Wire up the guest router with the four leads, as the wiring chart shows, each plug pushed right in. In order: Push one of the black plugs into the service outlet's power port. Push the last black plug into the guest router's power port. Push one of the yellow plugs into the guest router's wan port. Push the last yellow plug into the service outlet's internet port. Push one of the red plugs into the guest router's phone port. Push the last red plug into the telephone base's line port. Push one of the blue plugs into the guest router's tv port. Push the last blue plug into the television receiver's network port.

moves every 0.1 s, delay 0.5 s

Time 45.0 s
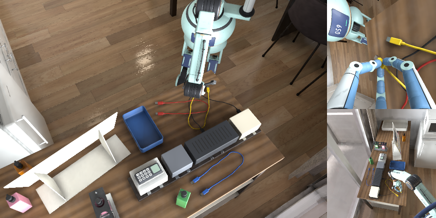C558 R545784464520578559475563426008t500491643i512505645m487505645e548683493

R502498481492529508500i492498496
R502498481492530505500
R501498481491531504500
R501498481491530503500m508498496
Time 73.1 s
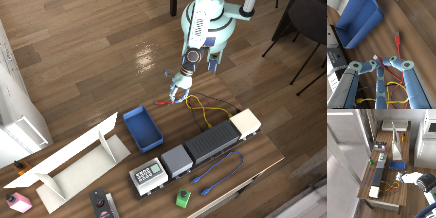C558 R514774436467584457549554568008t500490643i513504644m488503645e550653513

hold
R501500498500497500500
R503501495500493500500
R504501492499491499500
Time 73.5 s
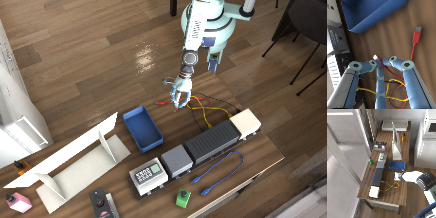C558 R518776430482585450531553579008t500490643i513504644m488504645e547655512

R504501491498490499500i491498496
R504501491498490500500m508498496
R504501491498490500500
R505502489498488499500
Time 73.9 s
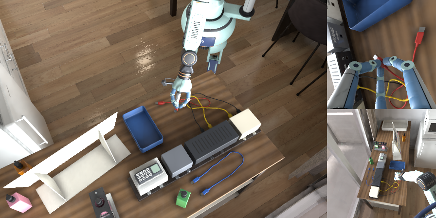C558 R518775430483585449530553579008t500490643i514505645m488504645e547655512

R508503481496480499500
R512504474494472500500
R513505472493468500500
R512504472493469500500
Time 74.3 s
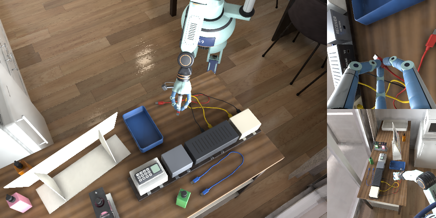C558 R520776425492584446516555582008t500490643i513504645m488503645e545657511

R511504474494476500500
R511504478496484499500
R510504481498492499500m509499497
R508503484
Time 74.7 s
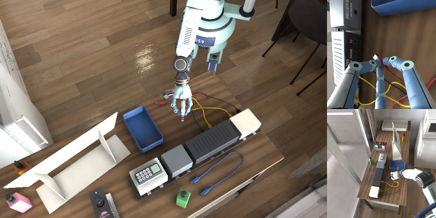C558 R525778416511580441489560579008t500490643i513504644m488503644e540665506

R505501491499500500500
R502501496m509499496
hold
hold
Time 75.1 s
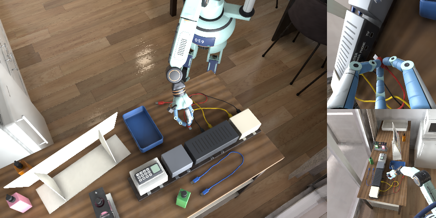C558 R530779407529576442466565568008t500490643i513504644m488503644e537673502

hold
hold
hold
hold
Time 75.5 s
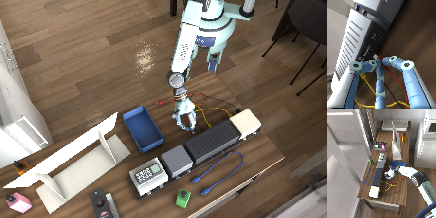C558 R532780402530576442464565567008t500490643i513504644m488503645e538676499

R501500498499499501500
R503500496499498502500
R503500495499498503500
R503500495498498503500
R503500496498498503500
R503500496498498503500
R503500496
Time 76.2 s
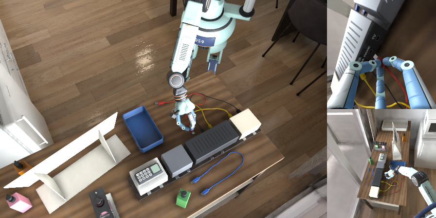C558 R533780401530575442463566566008t500490643i513504645m488503645e539676499

R503500496
R502501497
R501501498
R502502498
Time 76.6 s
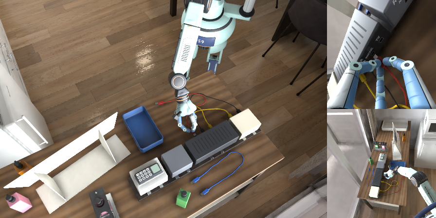C558 R534780399528575441458565563008t500490643i513504645m488503645e540677498

R502502498
R502501498
R501499497
R502499496
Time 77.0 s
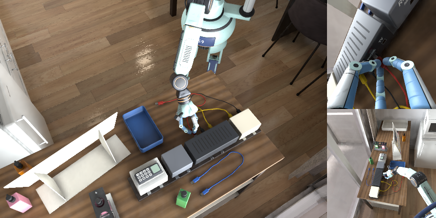C558 R535780398528575440457565562008t500490643i513504645m488503645e540678498

R503500495
R502500496
R500500500
hold
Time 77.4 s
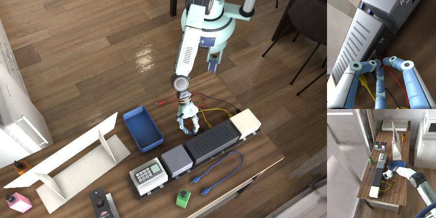C558 R536781397528575440457565562008t500490643i513505645m488503645e541678497

hold
hold
hold
hold
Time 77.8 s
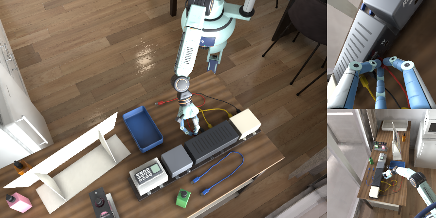C558 R536780396528575440457565562008t500490643i513505645m488504645e541679497

Rt500503499i489496495m512497494
Rt500508495i482492489m519493488
Rt500508495i481492489m520492488
R500501499i481492488
R501501498
R502502497i480493488
R502502496t500504498m520493488
R502502496
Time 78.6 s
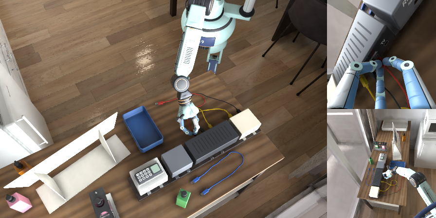C558 R536780396528575440457566562006t500493642i513504644m488503644e541679497

R503502495
R503502494
R503502494
R504502493
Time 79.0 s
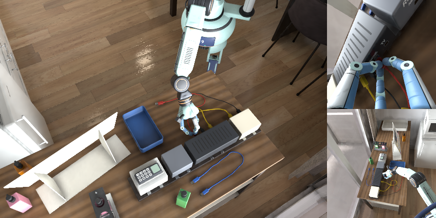C558 R536781396528575440457566562005t500494641i513504644m489503644e541679497

R504503493
R504503493t500502500i480492487m520492487
R504502493
Ri479492487m521492487
